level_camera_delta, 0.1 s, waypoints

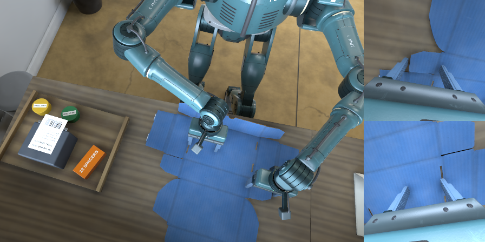R 90 812 226, -4 99 -16, -96 0 26, 79. L 272 812 83, -8 100 -6, -95 -6 29, 80. Base. Camera 828, 2 93 36, 100 -2 0

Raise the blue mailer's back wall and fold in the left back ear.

R498515503502498500501 L489494502500499500500 B500500500
